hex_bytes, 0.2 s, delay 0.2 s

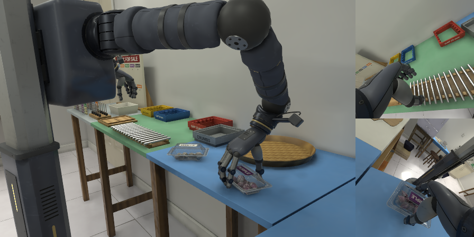R 162 328 687, 0 100 0, -95 0 -31, 80, tips 15 2 126, 21 97 126, 4 96 126, -13 96 122, -28 95 107. L -245 167 1283, 0 100 0, -65 0 -76, 60, tips 15 -10 124, 21 -84 125, 4 -84 125, -12 -85 122, -27 -87 109. Camera 352, -1 22 98, 100 5 0

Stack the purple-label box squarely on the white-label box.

80180076980080080056E80280A7F38007F18008008008008008008007F77EC80280080080080080080060E800800800800800800800800800800800800800800800
